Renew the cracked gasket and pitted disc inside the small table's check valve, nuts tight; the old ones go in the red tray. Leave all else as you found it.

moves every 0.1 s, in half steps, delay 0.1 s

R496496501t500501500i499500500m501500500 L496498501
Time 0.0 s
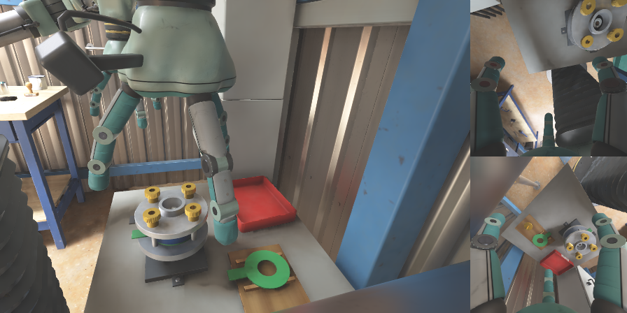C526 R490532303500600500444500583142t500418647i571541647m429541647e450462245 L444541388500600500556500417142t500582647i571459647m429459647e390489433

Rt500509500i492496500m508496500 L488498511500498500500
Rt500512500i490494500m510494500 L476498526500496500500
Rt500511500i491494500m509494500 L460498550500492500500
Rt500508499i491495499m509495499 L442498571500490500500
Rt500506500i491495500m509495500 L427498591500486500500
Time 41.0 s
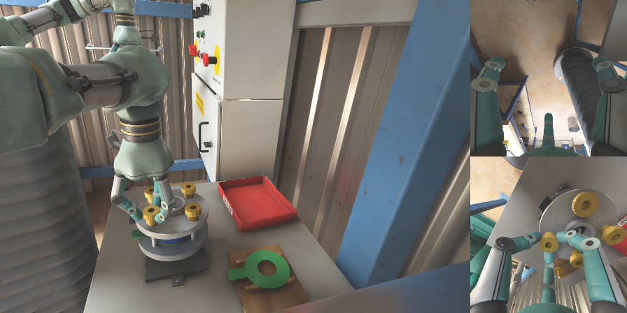C526 R465575343500600500592500540030t500478647i520512647m480512646e446510275 L408533487500600500571500429142t500582647i571459647m429459647e344484516

R498498500500636500500t500496500
R498498498500648500500m498501500
R496498499498654500500m499500500
R496496501500654500500
R498496500500654500500e503498505
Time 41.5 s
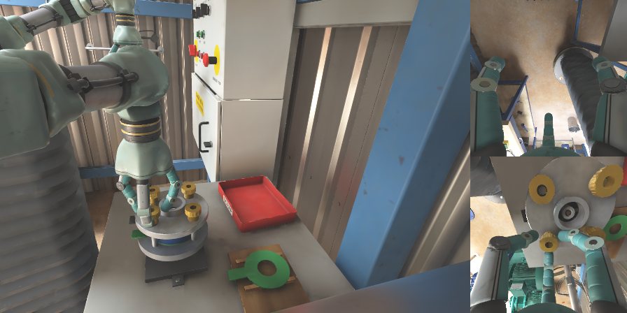C526 R465575342500600500590500456038t500473646i523513647m476514646e446511275 L408533487500600500571500429142t500582647i571459647m429459647e344484516

R498498500500654500500
R498496500500656500500
R498498500500656500500
R498498500500656500500
R498498500500654500500
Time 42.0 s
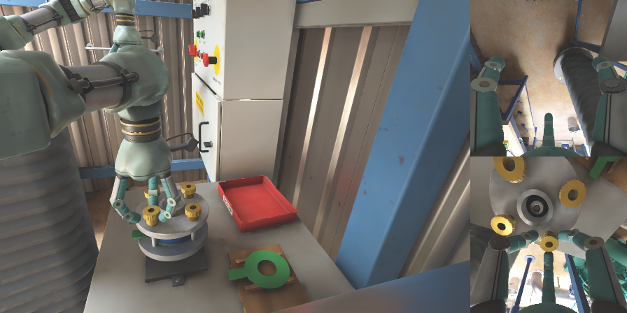C526 R465575343500600500504500400038t500473646i523514647m476514646e446512275 L408533487500600500571500429142t500582647i571459647m429459647e344483516

R496496499498654500500
R496496499498654500500e505496505 Le504502499
R496496501498656500500
R498498500500656500500
R498498500500656498500
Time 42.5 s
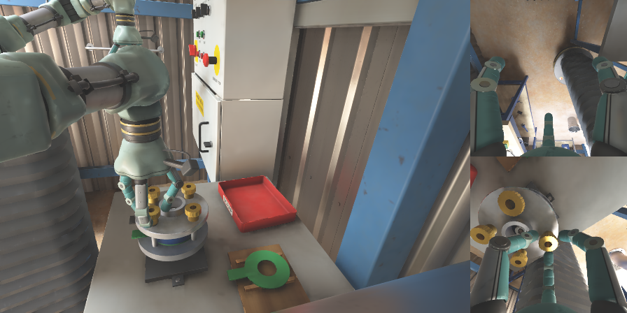C526 R465575342500600500414500449038t500473646i523514647m476514646e446512275 L408533487500600500571500429142t500582647i571459647m429459647e344484516

R498498500500654498500
R498496500500654500500
R498496500500654500500
R496496499500656500500
R496498501500656500500
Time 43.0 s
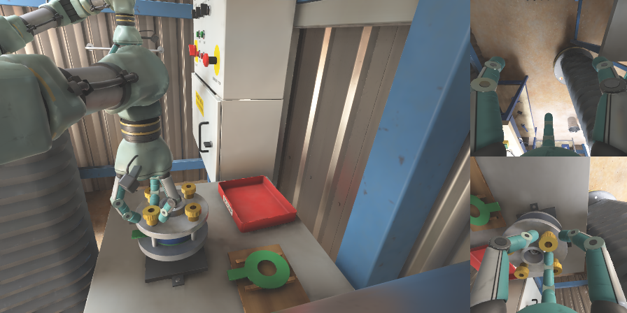C526 R466575343500600500414500551038t500473646i523514647m476514646e446513275 L408533487500600500571500429142t500582647i571459647m429459647e344484516

R496498501500656500500e503498505
R498498500500654500500 Le504506501
R498496500500654500500
R498498500500646500500
R498496500500608500500
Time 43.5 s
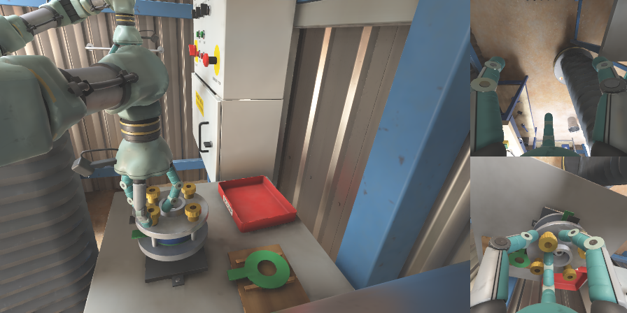C526 R465575343500600500504500600038t500473646i523514647m476514646e446513275 L408533487500600500571500429142t500582647i571459647m429459647e345484516

R498496500500562500500
hold
hold
hold
hold
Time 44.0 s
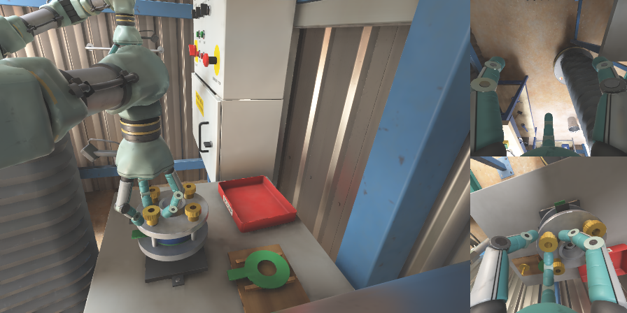C526 R465575343500600500549500587038t500473646i523514647m476514646e447514275 L408533487500600500571500429142t500582647i571459647m429459647e345484516

R498498498500498500500t500505500i496497500m506496500
R498498498500494500500m508496500
R498498498500484500500i495497500m504498500e503492503 Le502500500
R496498501500468500500t500505500i495497500m500501500
R496496501500430500500t500501500i498499499m502499499
R496496501500392500500t500505498i492495496m509495497
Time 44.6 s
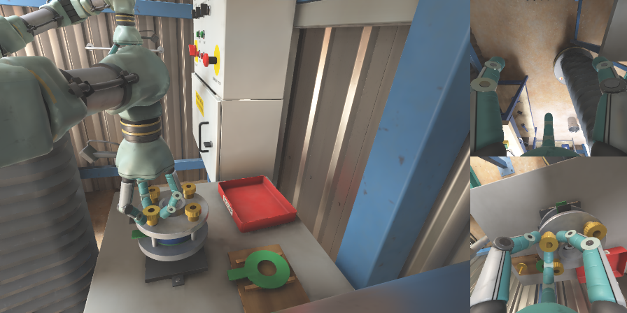C526 R466575342500600500543500590029t500478647i519511647m480511647e446513275 L408533487500600500571500429142t500582647i571459647m429459647e345484516

R498498500500362500500t500509495i488492493m515492493
R498498500500350500500t500510495i488492493m516492493
R498496500500344500500m514493493
R496496501500342500500t500510496i487492494m515492493
R496496501500340500500
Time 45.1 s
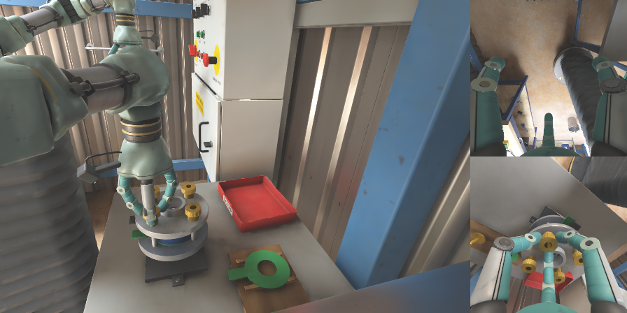C526 R466575343500600500458500591026t500479646i518510646m481510646e447513275 L408533487500600500571500429142t500582647i571459647m429459647e344484516

R496496501502340500500t500512495i486491493m516491492
R496496501502342500500t500513494i484490491m518491491e502492502 Le502500500
R498496500500342500500t500514493i483490490m518490490
R498496500500342500500t500514494
R496496501500342500500t500512495i485492492m515491492
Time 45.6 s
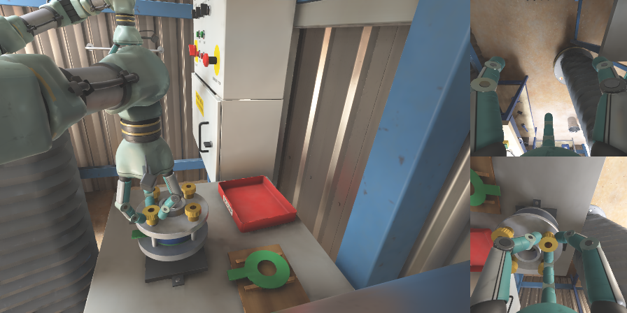C526 R465575343500600500400500504025t500479646i518510646m482510646e446512275 L408533487500600500571500429142t500582647i571459647m429459647e344484516

R496496501500342500500t500513494i483491491m517490491
R496496501502340500500t500514494
R496496501502340500500
R496496501500340500500
R496496501500342500500e503492505
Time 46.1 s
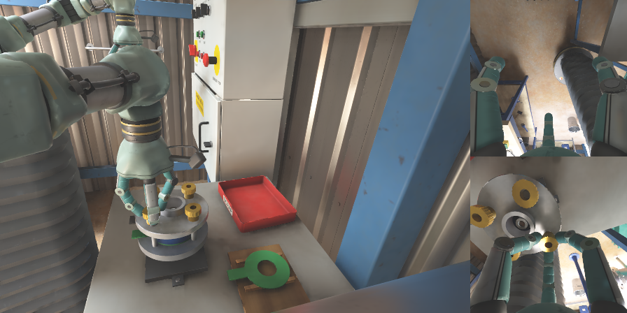C526 R466575342500600500451500413025t500479646i518510646m482510646e446512275 L408533487500600500571500429142t500582647i571459647m429459647e344484516

R496496501500342500500
R496496501500342500500
R496496501502342500500m518489490
R496496501502342500500
R496496501500342500500
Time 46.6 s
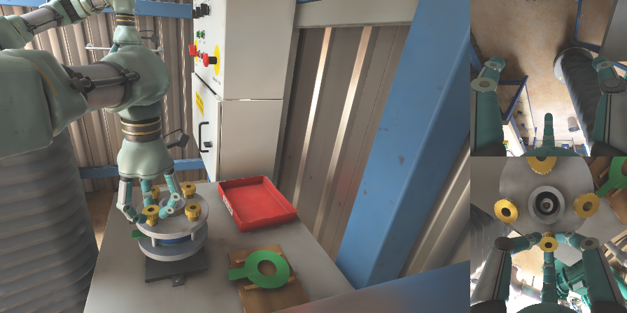C526 R466575343500600500555500417025t500479646i518510646m482511646e447511275 L408533487500600500571500429142t500582647i571459647m429459647e344484517

R496496501500340500500
R496494501500340500500e503490505 Le503500497
R496492501500342500500
R496488501500350500500
R496490501500390500500
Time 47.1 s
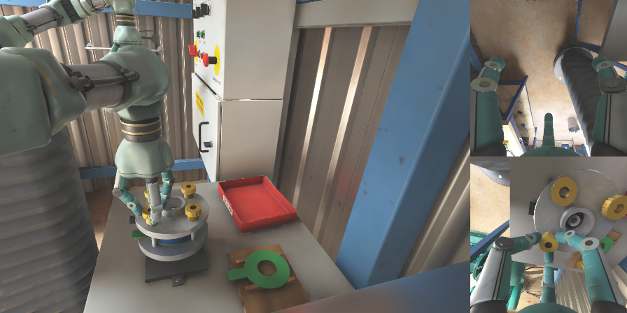C526 R466574343500600500599500511025t500479646i518510646m482511646e446510275 L408533487500600500571500429142t500582647i571459647m429459647e344484516

hold
R498494500500474500500
Rt500511495i485492493m515489492
Rt500509497i488494495m512491494
hold
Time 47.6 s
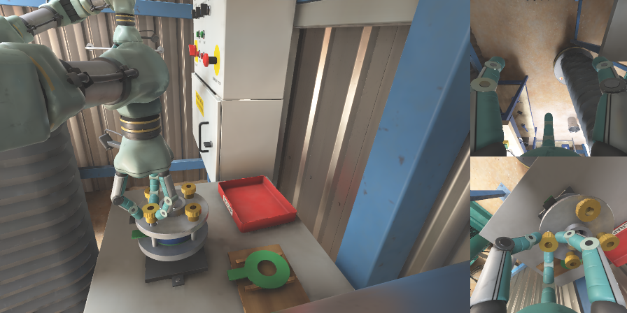C526 R466574343500600500583500556025t500479646i518510646m482510646e446510275 L408533487500600500571500429142t500582647i571459647m429459647e344484516

Rt500509496
hold
R496492499
R496488499
R496482499
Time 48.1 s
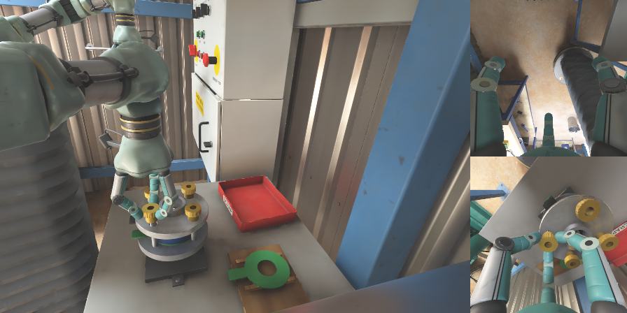C526 R466573343500600500583500557026t500478646i518510646m482510646e446510275 L408533487500600500571500429142t500582647i571459647m429459647e344484516

R496474501
R496464501
R499458506500506500500
R502456518500516500500
R507462541500538500500t500511495i486493493m514490492
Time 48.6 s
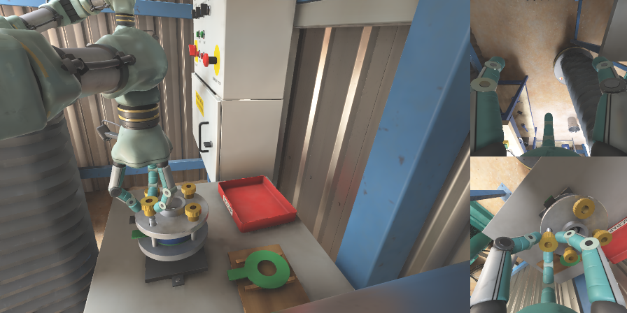C526 R465568343500600500583500556026t500478646i518510646m482510646e446509275 L408533487500600500571500429142t500582647i571459647m429459647e344484516

R512476573500566500500t500513494i484492492m516489491
R520490600500594500500t500514494i483491491m518488490e572454595
R522498620500610500500e580462616
R524502630500620500500e578472626
R522506632500626500500m518489490e573488628
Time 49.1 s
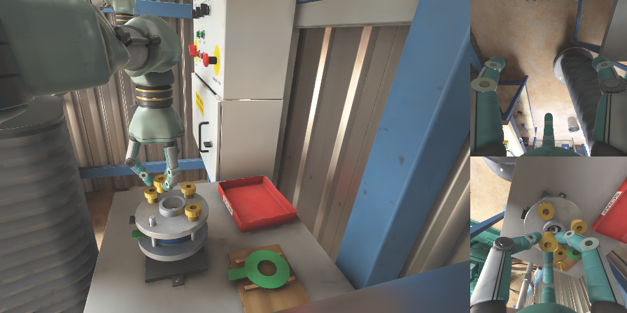C526 R469564357500600500599500513025t500479646i518510646m482510646e457502288 L408533487500600500571500429142t500582647i571459647m429459647e344484516

R521522626500628500500e564506625
R519546617502630498500e554526617
R516570603502630498500
R516588593502628498500
R515598587502628500500
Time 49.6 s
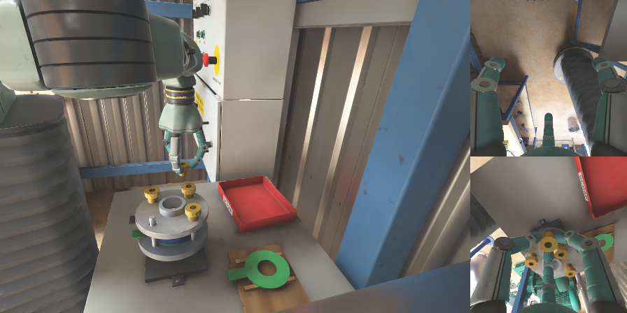C526 R474571382500600499573500432025t500479646i518510646m482510646e470503312 L408533487500600500571500429142t500582647i571459647m429459647e344483516

R516602584502626500500
R514602583502624500500
R515598581500622498500
R511592569500606498500
R507582550500578498500
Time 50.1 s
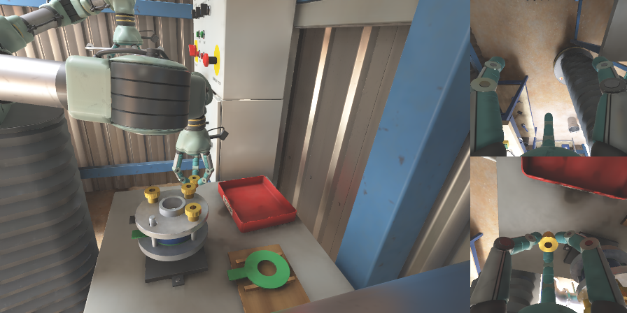C526 R478591399499600500495500400025t500479646i518510646m482510646e474519330 L408533487500600500571500429142t500582647i571459647m429459647e344483516

R502570530502548498500
R501556512502524500500
R501542504
R500530500
R498518498
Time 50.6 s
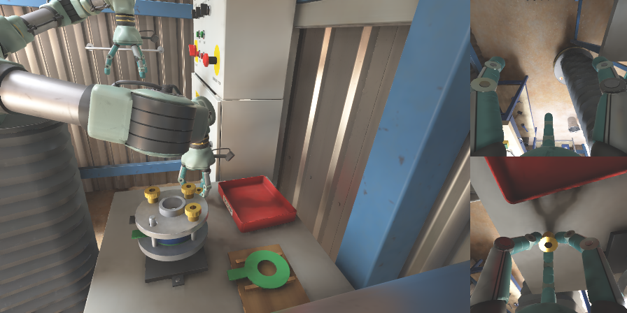C526 R479606406500600500460500408025t500479646i518510646m482510646e474530338 L408533487500600500571500429142t500582647i571459647m429459647e344483516

R498508498
R498502498
hold
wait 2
R500498498
hold
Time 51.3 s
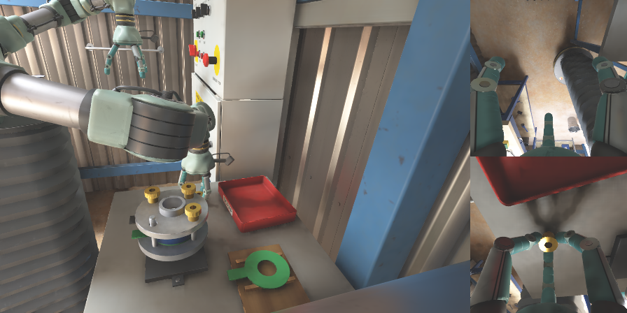C526 R479609406500600500460500408025t500479646i518510646m482510646e473532338 L408533487500600500571500429142t500582647i571459647m429459647e344483516

R502498498
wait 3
R498500498t500511495i488493494m514491492
Rt500504499i496498499m505497498
Rt500499500i501500500m499500500
Rt500498500i502501500m498501500
Rt500497500i502502500m497501500
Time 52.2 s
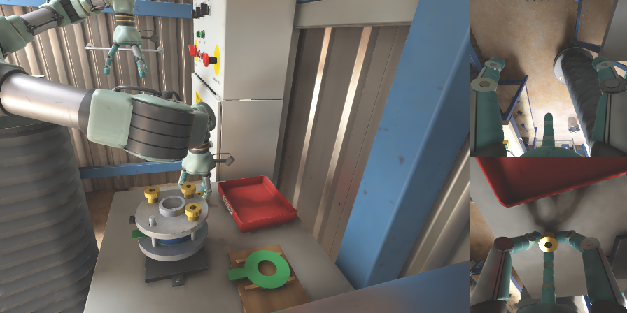C526 R479608406500600500460500408028t500477646i519510646m481511646e473532338 L408533487500600500571500429142t500582647i571459647m429459647e344483516

Rt500496500i503502500m497502500
Rt500495500i505503500m495503500
R498496498
Ri503502500
hold
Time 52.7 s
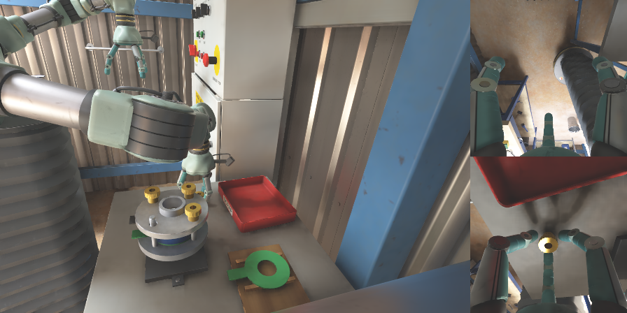C526 R479609406500600500460500408040t500472646i524514646m475514646e473532338 L408533487500600500571500429142t500582647i571459647m429459647e344483516

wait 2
R500494498
R500490498
R500482498
R498470498
R498460500
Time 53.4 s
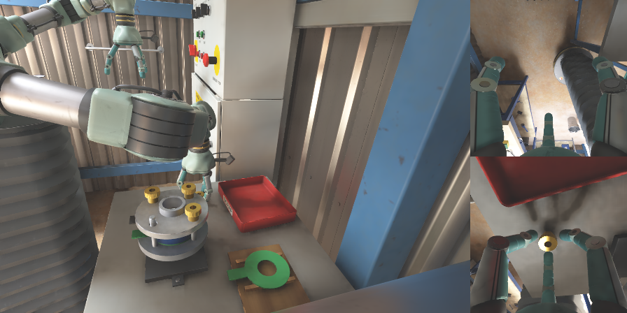C526 R479607406500600500460500408042t500471646i525514646m475514646e473531338 L408533487500600500571500429142t500582647i571459647m429459647e344483516

R498448500
R498438498500504500500
R498428490500524500500
R498420482500552500500
R497416468500588500500
